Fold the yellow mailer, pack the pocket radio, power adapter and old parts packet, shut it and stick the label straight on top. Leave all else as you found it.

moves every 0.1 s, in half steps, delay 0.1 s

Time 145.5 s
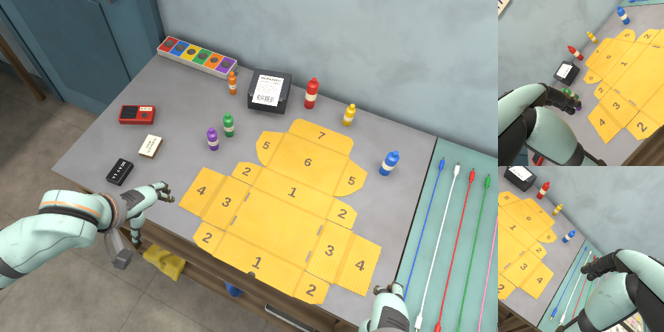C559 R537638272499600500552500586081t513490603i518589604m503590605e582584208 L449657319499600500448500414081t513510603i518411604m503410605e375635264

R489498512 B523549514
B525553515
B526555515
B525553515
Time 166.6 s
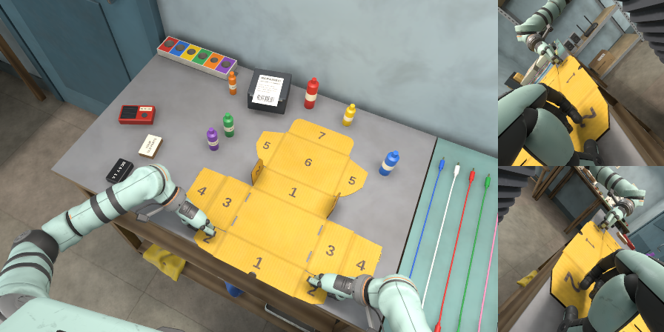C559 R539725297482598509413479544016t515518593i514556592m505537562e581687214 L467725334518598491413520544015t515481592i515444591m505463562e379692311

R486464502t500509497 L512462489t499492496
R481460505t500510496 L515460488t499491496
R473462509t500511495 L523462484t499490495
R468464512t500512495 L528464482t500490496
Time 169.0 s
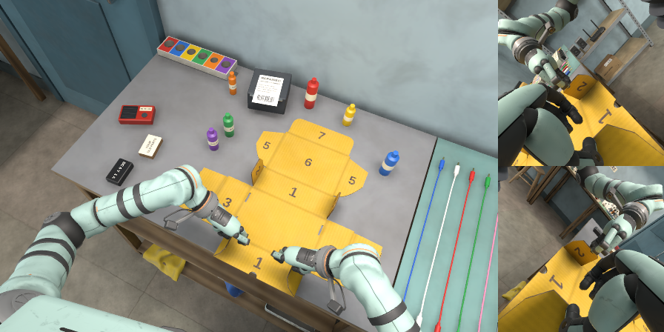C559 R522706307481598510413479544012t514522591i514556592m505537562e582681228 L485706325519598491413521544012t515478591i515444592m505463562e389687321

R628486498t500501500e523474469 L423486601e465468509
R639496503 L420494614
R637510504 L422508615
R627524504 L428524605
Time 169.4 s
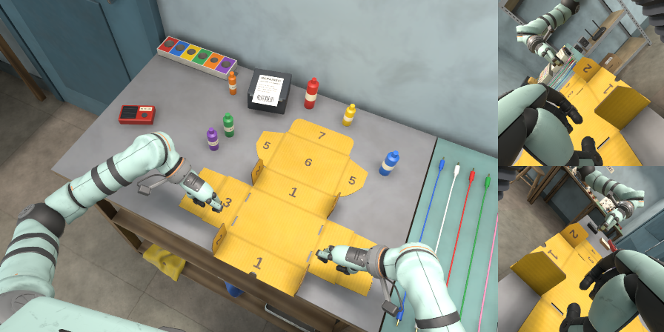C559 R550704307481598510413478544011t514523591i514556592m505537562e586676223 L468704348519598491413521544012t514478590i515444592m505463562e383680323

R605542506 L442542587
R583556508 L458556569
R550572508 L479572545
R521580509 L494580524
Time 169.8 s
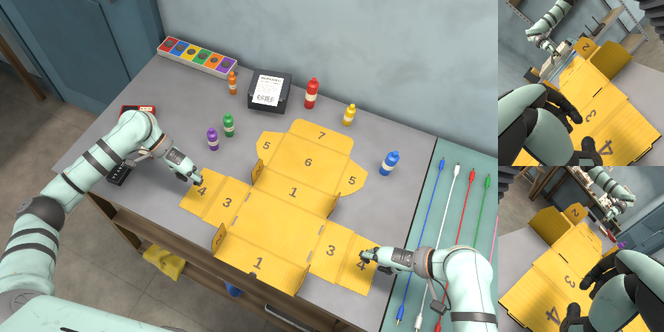C559 R571714309480598510413478544011t514523591i514556592m505537562e584678227 L457714366519598490413522544012t514478590i515444592m505463562e387681325

R505554505 L500552508
L499516498
L499500496
hold
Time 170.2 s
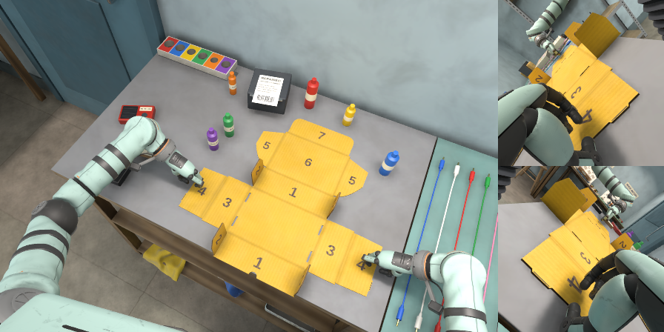C559 R573724310481598510413478544011t514523591i514556592m505537562e582681228 L457724368519598491413521544012t514478590i515444592m505463562e390683324

R500500500
R500504500 L500504498
R500508500 L501510498500498500500
R500510500 L501510496
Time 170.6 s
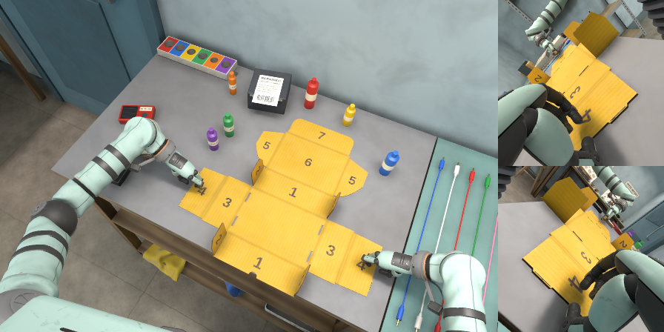C559 R573725310481598510413479544011t514523591i514556592m505537562e582681229 L457725368519598491413521544012t514478590i515444592m505463562e390684324

R496508501 L503508495
R485504506 L514504490
R476502510 L523502486
R481502507 L518502491
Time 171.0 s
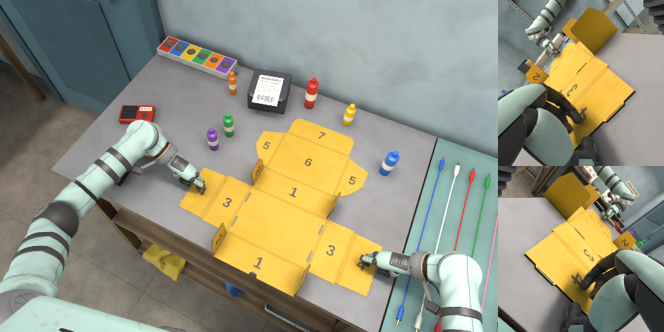C559 R571726311481598510413479544011t514522590i514556592m505537562e581682230 L459726367519598491412520544012t514478590i515444592m505463562e391685324

R489502505 L513502493t500498500
R491498504t501504499 L509498494
R490492502t501505499 L509492494t500495499
R490480502 L511480493
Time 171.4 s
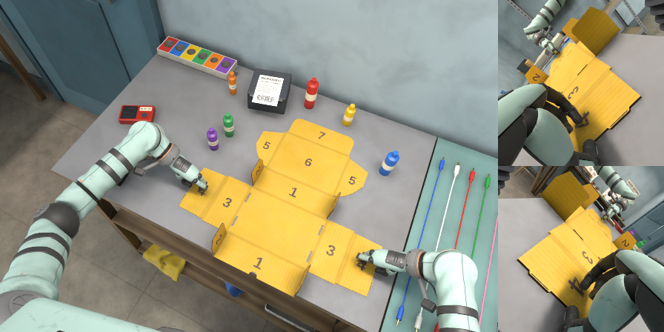C559 R570725311482598509413480544015t514519592i514556592m505537562e581682230 L460725366518598492412520544015t514481592i515444592m505463562e391685324

R488470503t500507497 L511470493t500493498
R485462504t500509496 L512462491t500492497
R479460506t500511495 L517460487t500490496
R473460509t500512495 L523462484t500489495
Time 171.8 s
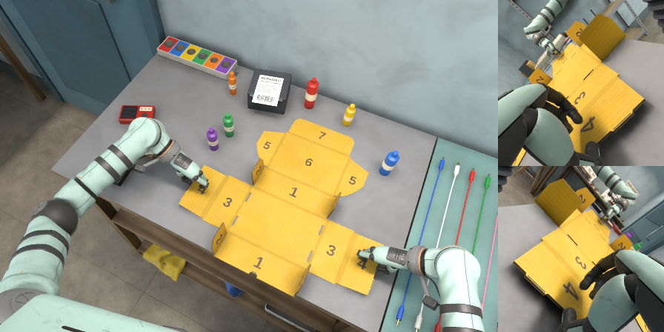C559 R569719312482598510413480544017t515517592i514556592m505537562e583679229 L461719366518598492412520544017t514483593i515444592m505463562e390682325

R466464513t500513495 L530464482t501488494
R461470516t501513495 L536470480t501487494
R461480518t501511497 L538480480
R469496516t502507500 L531496484t502492499
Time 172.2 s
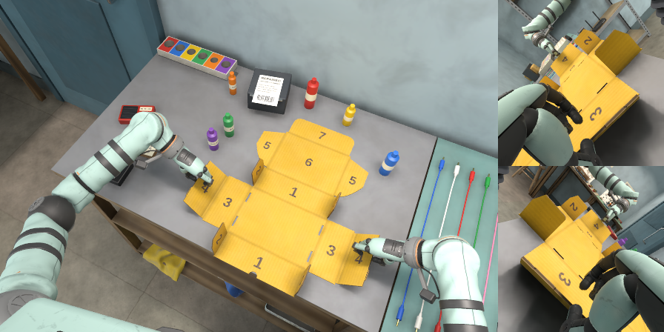C559 R564711315482598510413479544008t513526587i514556592m505537562e583677232 L466711363519598492412520544009t513475587i515444592m505463562e391680326

R480506509 L520506489t502496502
R499504496t501499504 L498504499t502500504
R517494487t501495506 L481494507t502504506
R519472487t502493506 L481472507t502506506
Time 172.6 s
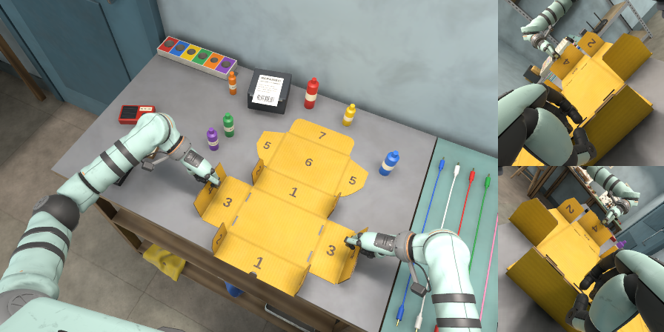C559 R562711316481598510413479544002t514531585i514556592m505537562e584677231 L468711362519598491412521544002t514468585i515444592m505463562e391680327

R508450492t501493504 L490450502t501507505
R488440501t500495502 L506440492t499505502
R471444509 L523444484t499504501
R465454515 L532454481t499502500
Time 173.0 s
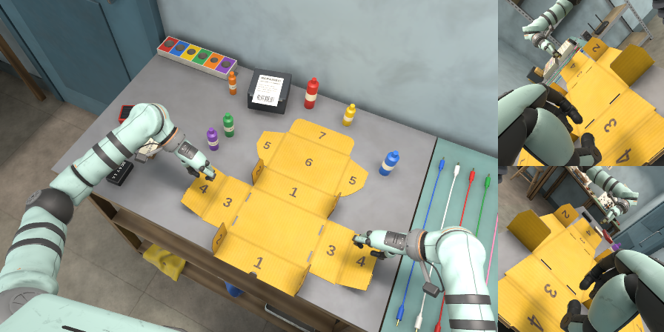C559 R562701315481598510413479544010t515524591i514556592m505537562e586672232 L468701362519598491412521544009t515475591i515444592m505463562e390675329

R467466515 L532466481
R480480509 L520480489
hold
hold
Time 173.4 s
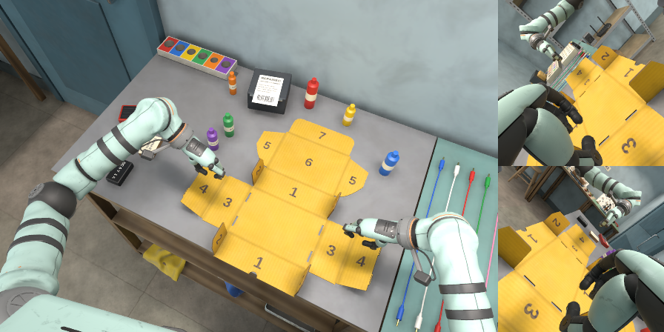C559 R557695318481598510413479544011t515523591i514556592m505537562e586670235 L474695360519598491412521544011t515477591i515444592m505463562e392673330

hold
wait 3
R500498498 L500500498
hold
R499498498
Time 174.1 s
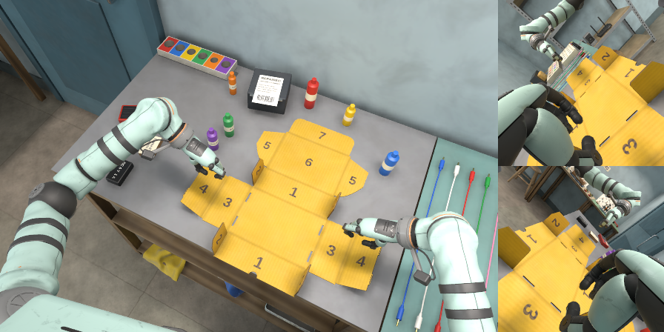C559 R557695318481598510413479544011t515523591i514556592m505537562e586670235 L474696360519598491412521544011t515477591i515444592m505463562e392674330

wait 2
Lt500503503i499497505m500500504
Lt500511511i499486512m499499518
Lt500522514i501474513m498482536
Lt499528510i504472507m498454538
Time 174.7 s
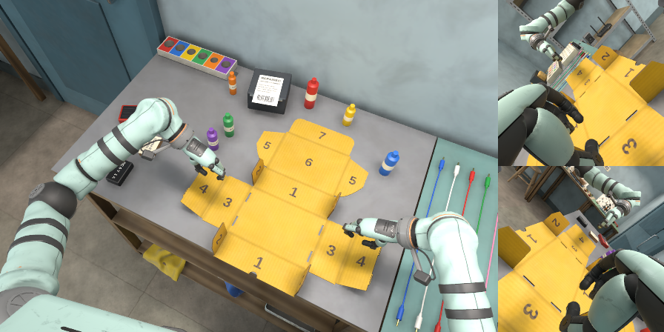C559 R557696318481598510413479544011t515523591i514556592m505537562e586670235 L474696360519598491412521544028t515486600i513430603m504462580e392674330

Lt499523503m499454525
Lt498513499i503491499m500466509
Lt499507498m500482500
Lt499503499
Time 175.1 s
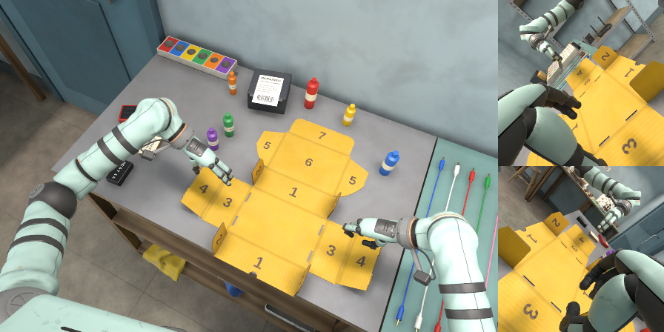C559 R557696318481598510413479544011t515523591i514556592m505537562e586670235 L474696360519598491412521544081t513509604i518411604m503416606e392674330

hold
Ri500501502m500500501 Lm500498500
Rt500494506i499507508m500501510
Rt500482513i499519513m499508527
Rt501472513i502526511m498532540
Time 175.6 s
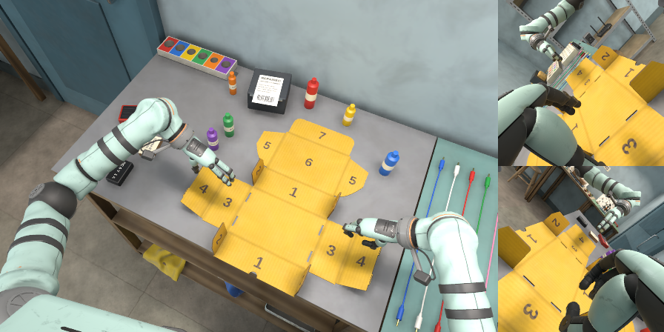C559 R557696318481598510413479544015t515520594i514561597m505536567e586670235 L474696360519598491412521544081t513510603i518411604m503411605e392674330

Rt500473507i503522505m499550533
Rt498482500i502514499m499546517
Rt497491498i503506498m500525503
Rm500511499
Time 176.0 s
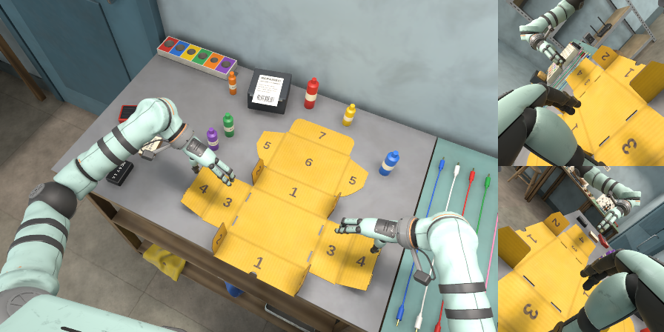C559 R557696318481598510413479544080t515492604i516587605m503583606e586670235 L474696360519598491412521544081t513510603i518411604m503410605e392674330

hold
R496496499t500501501i501502500m500501500 L499496496t500493501i500505501m500502500
R477496508499500494500 L507488478507500502500t500488501i500510501m500508500
R454494520495500489500 L515480455516500506500t500484501i500514501m500512500
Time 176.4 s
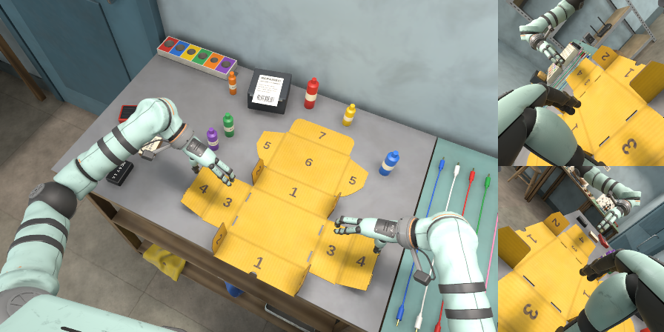C559 R556696319482598509413479544081t513490603i518587605m503589605e585670236 L474695359519598492412520544081t513507604i518414605m503411605e392674330

R422490535492500484500 L523472428525498508500t500487500i500512500m500512500e491500496
R398488545489500480500 L528466408531498508500t500487500i500512500m500512500
R394488546491500482500 L522470408533498506500t500486500i500511500m500512500
R404494543494500485500 L514478420532498502500t500492500i500512500m500512500
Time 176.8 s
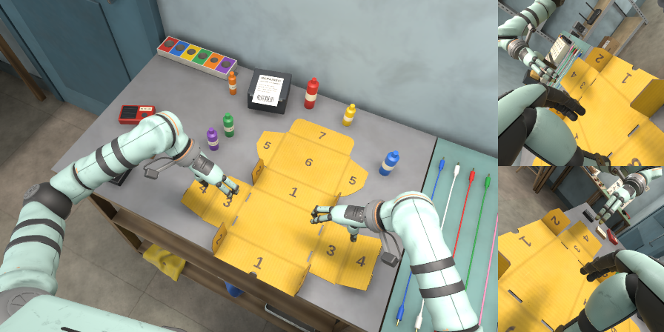C559 R539694327494600502411494545081t513491604i518588605m503588605e579666251 L479690343512598512411505545051t513491604i518429605m503426605e389672330

R421518537 L505496439528498495500t500494500i500510500m500512500
R437548529499500498500 L495516456522500490500t500497500i500505500m500505500
R454576520 L491534465520500489500t500497500i500504500m500505500
R465592515 L491546471520500489500t500497500m500504500e478560456
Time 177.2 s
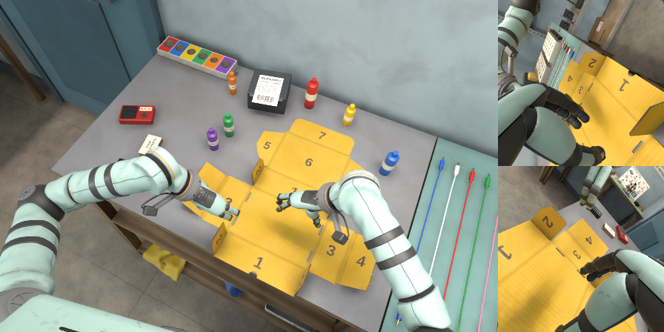C559 R523701335500600500410500544081t513491604i518588605m503588605e570670260 L480691332516593532410500545032t513483604i518440605m503438605e385677326

R478592510 L492550477516502492500i500503500m500502500e484560453
R488582503 L495550483511500495500t501491498i500507498m500504499e488552455
R496558499502502499500 L500550492506500498500t500499500i500501500m500501500
R499534498 L504546501502500499500i500498500
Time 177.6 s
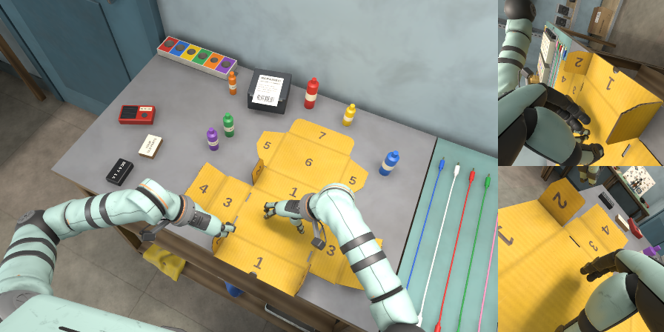C559 R518721337499600500411500545081t513491604i518588605m503588605e564679260 L478702328521588542410500545022t513478604i517445605m503441605e382689316

R499516498 L505538505
R501512498 L503530505
L503516503
Rt499501500
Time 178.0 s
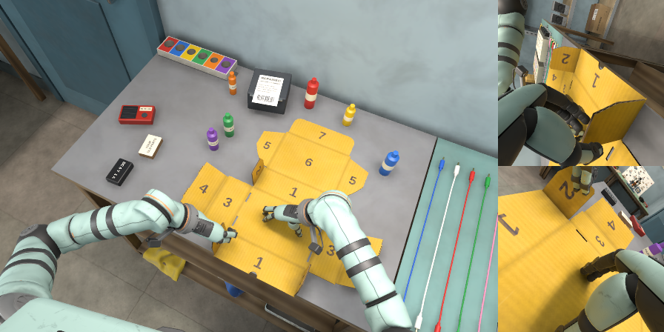C559 R518723337499600501411498545081t513491604i518588605m503587604e563681260 L479711329521588542411500545026t513480604i518441605m503442605e382692313

L500498502
hold
hold
hold
Rm500501502
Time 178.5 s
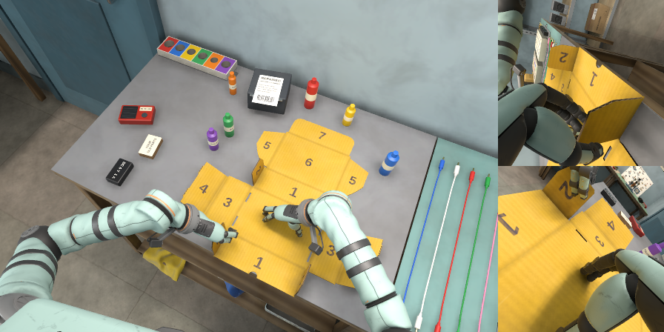C559 R518723337498600502411498545081t513490603i518588605m503587605e563681259 L479711330521588542411500545026t513480604i518441605m503442605e382692313

hold
L502496501
R501510498t499502500
L500498500
hold
Rt500502500 Lt500495500i500504500m500505500
Rm500501501
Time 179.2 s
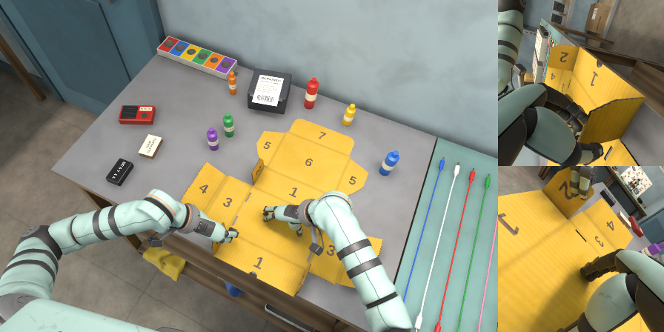C559 R518723337498600502411497545081t513491603i518588605m504588605e563681259 L480711330521588542411500545026t513480604i518441605m503442605e382692313

Rt500502500 Li500505500m500505500
Rt500503500 Lt500496500i500505500m500505500
Rt500505501 Lt500496500i500505500m500505500
Lt500496500i500505500m500505500
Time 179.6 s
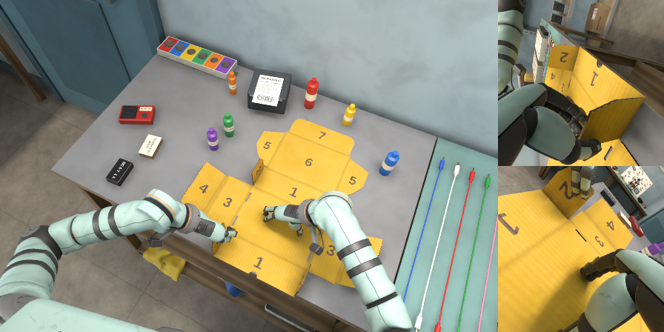C559 R518723337498600502411498545081t513492603i518588605m504588605e563681259 L480711330521588542411500545014t513474604i518447605m503448605e382692313

Lt500496500i500505500m500506500
Lt500496500i500505500m500505500
Lt500496500i500505500m500506500
Lt500495500i500505500m500505500
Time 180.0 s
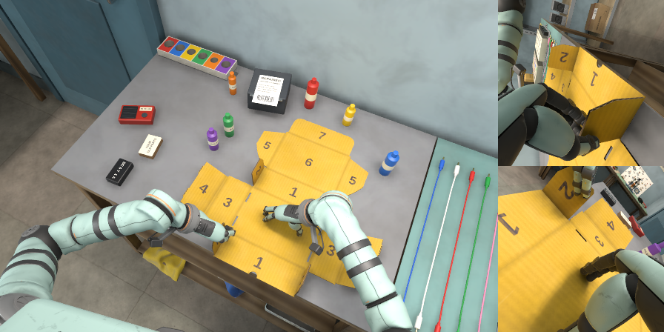C559 R518723337498600502411498545081t513493603i518588605m504588605e563681259 L480711330521588542411500545004t513470605i518453605m503454606e382692313

Lt500495500i500505500
Rt501504501 Lt500495498i500503498m500502498
Lt501489495i499506496m500504497
Lt502483492i499509495m501505496
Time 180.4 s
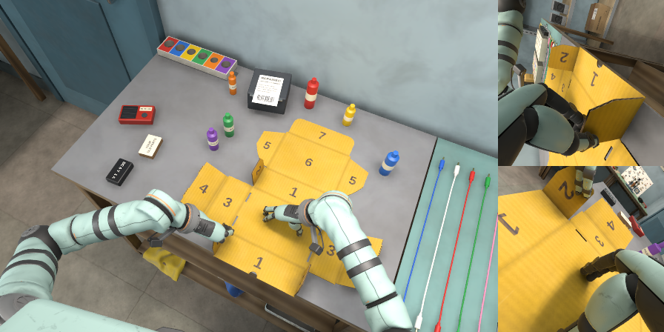C559 R518723337498600502411498545081t513493603i518588605m504588605e563681259 L480711330521588542411500545000t513469605i518456605m503456606e382692313

Lt501484493
Lt501485494m501506497
Rm499501501 L500496502
L506494507496500501500
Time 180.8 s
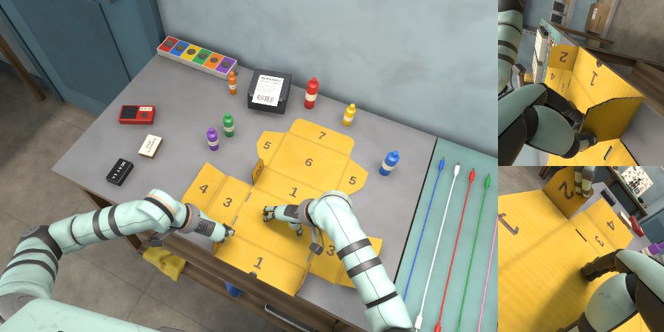C559 R518723337498600502411498545081t513493603i518588605m504588605e563681259 L480711330521588542411500545000t513467604i517456605m504456605e383692314

Rt501503500 L512492515489500505500
L514494523482500511500
L516496531476500512500
L520500538471500514500
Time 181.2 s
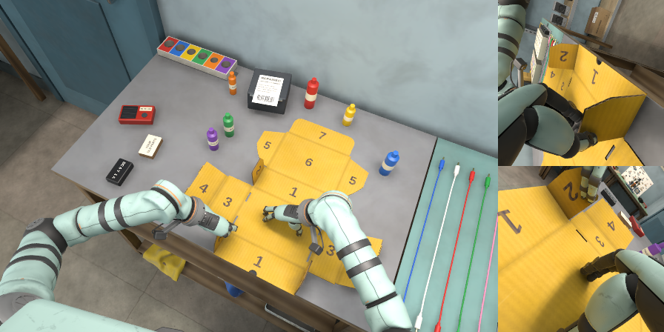C559 R518723337499600502411498545081t513494603i518588605m502589605e563680260 L482710333516593533411500545000t513467604i517457605m504456605e388687320

L522506544469500516500e550478535
Rm502499501 L522516544473500515500
Rm503499501 L520524538478500512500
L517530533484500508500
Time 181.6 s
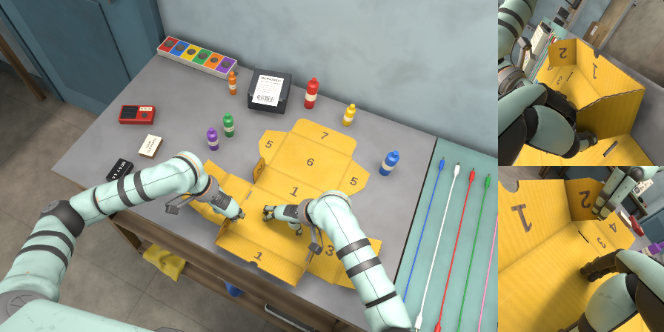C559 R518723337499600502411498545081t513495603i518588605m501589605e563680260 L486712341506599512411500545000t513467604i517457604m504456606e398683327

Rm504498501 L513534526489500505500i500508497m500508496
L511536518493498504500
Rm504497501 L507530511497498503500
L503518503
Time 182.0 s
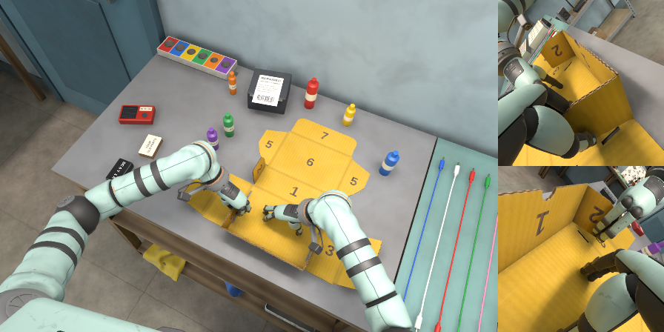C559 R518723337499600502411498546081t513495603i518588605m502589605e563680260 L489718346502600503410500545000t512467604i518457605m504455606e404684327

hold
hold
Rm504496501
Lt503489496i499505498m500507496
Lt501496498i499502499m500503498
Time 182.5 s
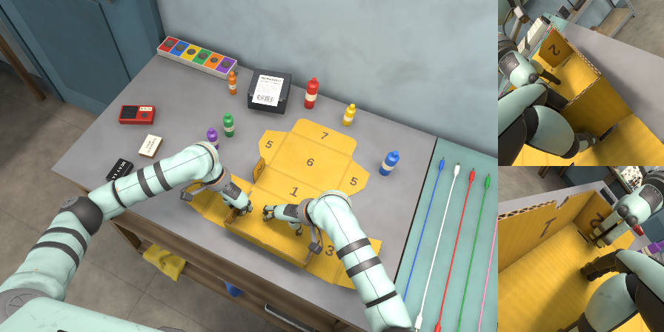C559 R518723337499600502411498546081t514495603i518588605m503589605e563680260 L489720346502600503410500544000t512467604i518457605m503455606e404684327

L500502500t500501500i500499500m500499500
Rm503495501 Lt500501500
Lt500501500i501498500m500498500
Lt500503500i500496500m500496500
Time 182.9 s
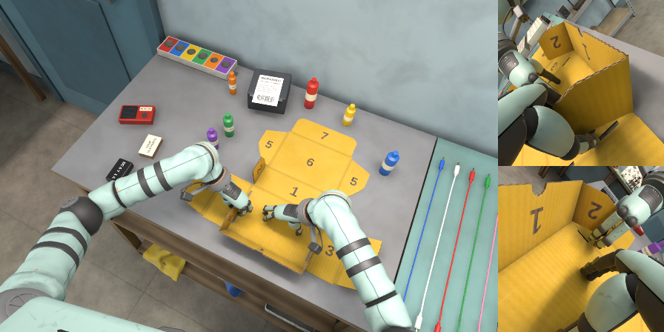C559 R518723338499600501411498546081t514494603i518588605m504589605e563680260 L489720347502600503410500544001t512469604i518456605m503454606e404684327

Lt500509500i500489500m500489499
Rt499502501m503495502 Lt501511501i500487501m500488500
Rm503494502 Lt501508501i500489501
Lm500495500
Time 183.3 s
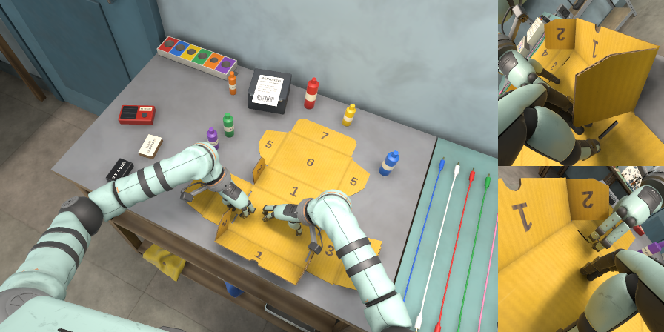C559 R518723338499600501411498546081t514494603i518588605m504589605e563680260 L489720347502600504410500544022t513478604i518444605m503443606e404684327

Lt500502500
Li499499500
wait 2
Rt498502500m502494502
L500496500
Rm502493502 L500492500
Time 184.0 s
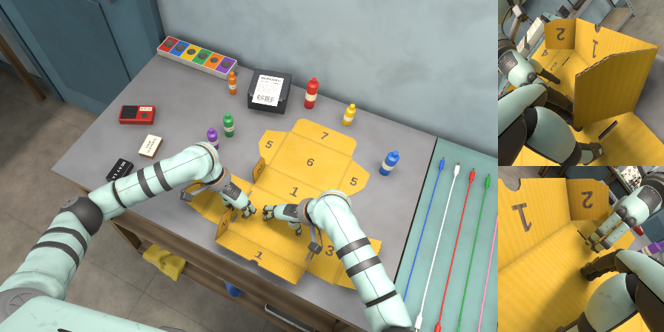C559 R518723337499600502411498546081t514495604i518588605m504589605e563680260 L489720347502600504410500544026t513480604i517441606m503441605e404684327

L501478506
L503464512
Rm503493501 L507448521
L512434530
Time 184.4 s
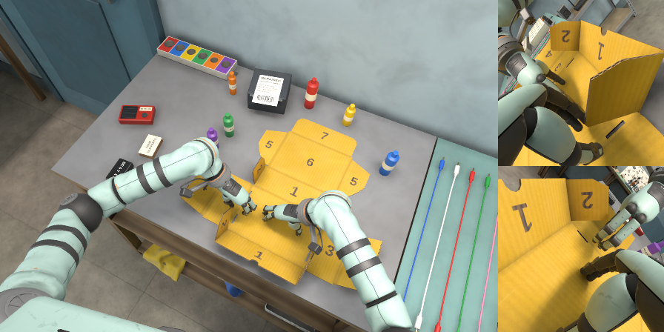C559 R518723337498600502411498546081t513494603i518588605m503588605e563680259 L489714349502600504410500544026t513480604i517441606m503441605e405680330

Rt498502500 L523428550
Rm502493501 L536434569
L543466578496500501500
L540504576495500503500
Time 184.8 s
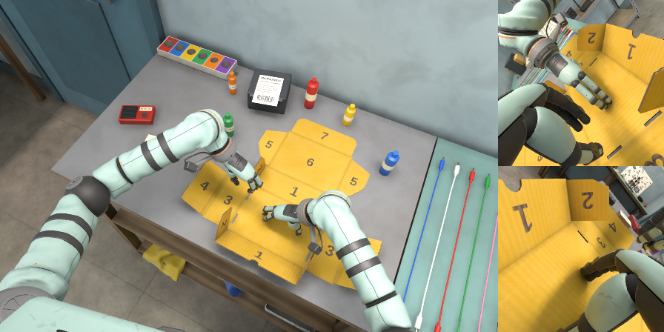C559 R518723337499600502411498546080t513494603i518588605m505586605e563680260 L495701361502600503410500545026t513480604i517441606m503441605e418669335

L526528553495500503500
Rm500496502 L512538524497500503500
Rm499497502 L504536509499500502500
L501528506499500502500
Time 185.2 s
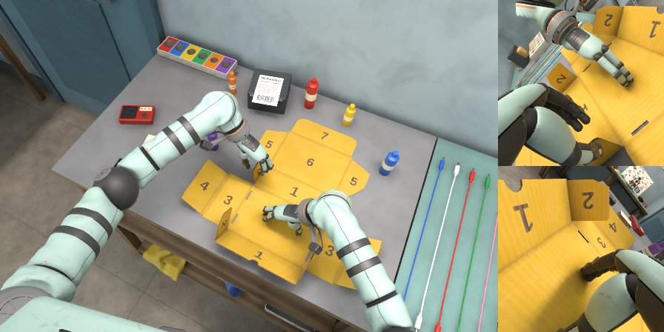C559 R518723337499600501411498545079t513495603i518588605m505586605e563680259 L500707371499600498411500545026t513480604i517441606m503441605e430667334

Rm499498502 L500516502
hold
Rt500501500m499498501
Rm498499501
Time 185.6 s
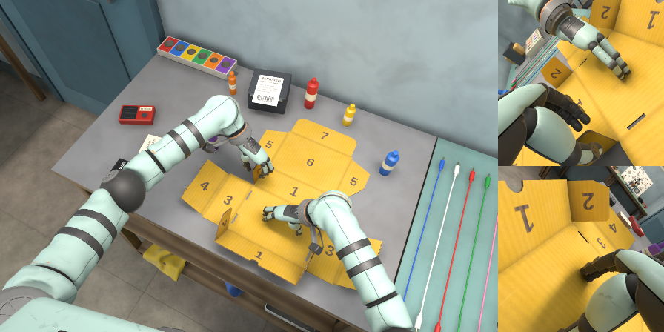C559 R518723337498600502411498545079t513495603i518588605m505586605e564681259 L501710371499600497411500545026t513480604i517441606m503441605e431667334

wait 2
Rm498500501 L499500498
R501512498497500497500
hold
Rt501501500m498501501
hold
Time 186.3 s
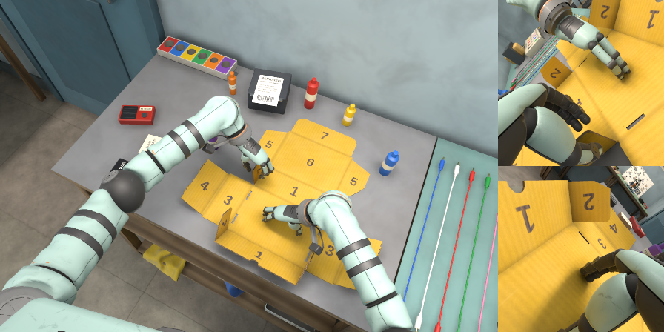C559 R518723337498600502410498545079t512495603i518588605m504586605e563680259 L501710371498600497411500545026t513480604i517441606m503441605e431667334

hold
Rm498502501
Lt500499500i500502500m500501500
Rt502500500 Lt500495500i500506500m500505500
Rm498502501
Lt500495500i500506500m500505500
Rm498503501 Lt500496500i500506500m500505500
Lt500496500i500506500m500505500
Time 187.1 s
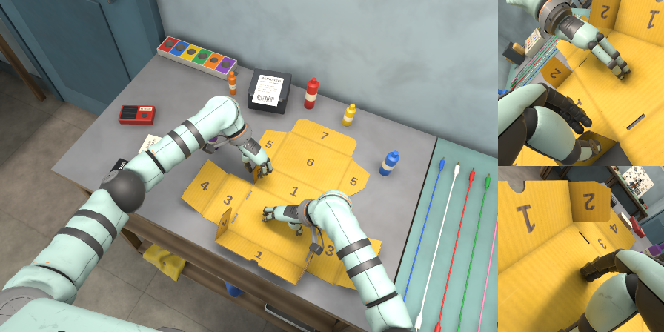C559 R518723337498600502410498544079t513495603i518588605m504586605e563680259 L501710371498600497411500545015t513475604i517448606m503446605e431667334

Lt500496500i500506500m500505500
Lt500496500i500507500m500506500
Rt503500500m498504500 Lt500495500i500506500m500506500
Lt500495500m500506500
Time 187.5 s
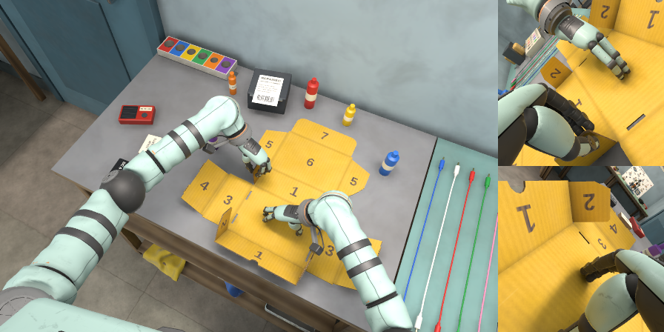C559 R518723337498600502410498544079t513495603i518588605m504586606e564681259 L501710371498600497411500545005t513471605i517455606m503453606e431667334

Rt503500501m497504500 Lt500495500m500505500
Rm497504500 Lt500493497i500507497m500502498
Lt502483492i499513494m501505496
Rm498504500 L498498499502502500500t503475487i498519491m501508495
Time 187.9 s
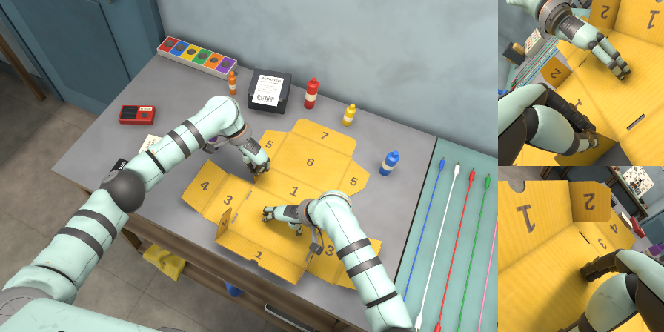C559 R518723337499600501410498544079t513495604i518588605m503587605e563680260 L501710371498600497411500545000t513469605i518457606m503456606e431667334

Rt503500500 L499496496503506497500t503475487
Rt503500500 L495494487507506496500t503475488
L488494476513502495500m500507496
Rt503500500m499503501 L483498467516500492500
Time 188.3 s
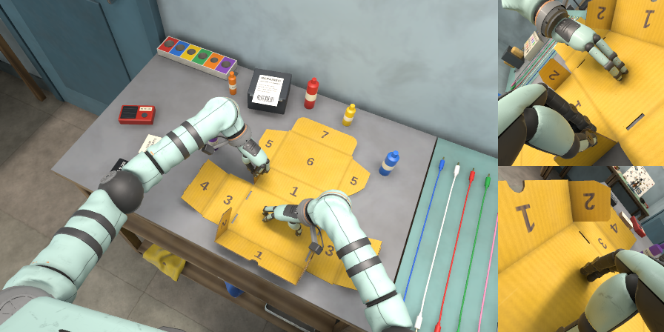C559 R518723337499600501410499544080t513496604i518588605m503588605e563680260 L500710370500600502412499548000t513467604i518458606m504457605e425670334

L480504462518500489500
L479512458518500489500
Rm498500501 L479520458518500489500
Rt501500500m498499501 L480530462518500489500
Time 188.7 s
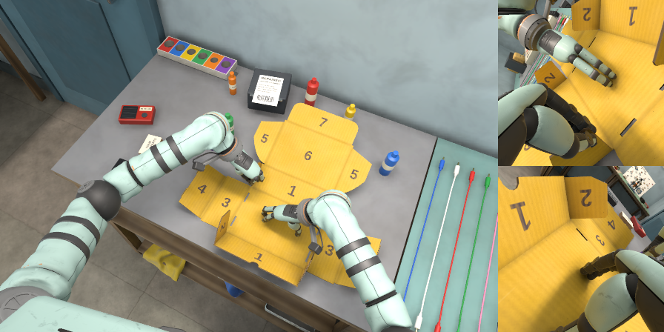C559 R518723337499600501410499544081t515496604i518588605m504591605e563680260 L496711362508598517412499547000t512467604i518458606m504458604e411679331

Rm498498501 L483536467514502490500
Rt501500500m499497501 L488538476511502493500
L492538484505500497500t507476488i498519490m500506497
Rm499496501 L496534491495500503500
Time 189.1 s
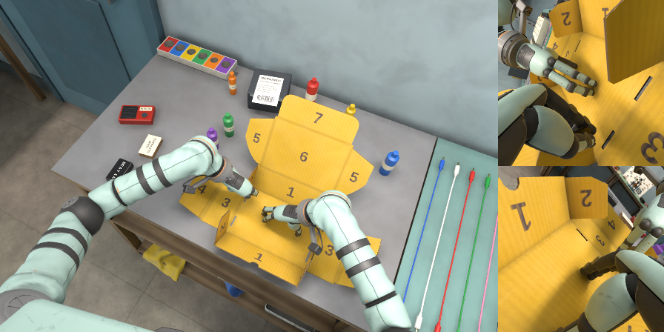C559 R518723337499600501410498544081t514495603i518588605m503591605e563680260 L493717356515595527412500548000t511467604i518458605m504457604e403686326

L501530498482500511500
Rt501501500m499495501 L504522501478500512500
L503512503480500511500
Rm500494501 L501506504486500508500m501505498
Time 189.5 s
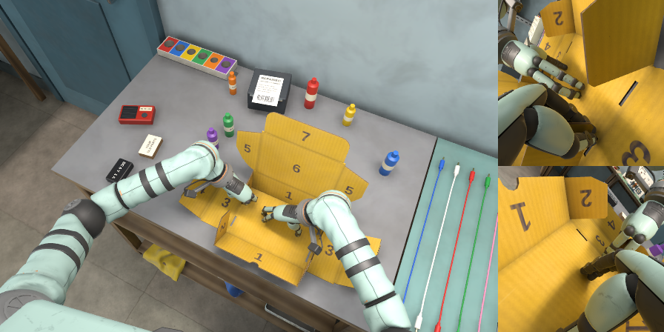C559 R517723337499600501410498545081t514495603i518588605m503590605e563680260 L493722355509598517412500547000t512467603i518458606m503458604e407684327

Rt500501500
Rm500493501
hold
Rm499492501
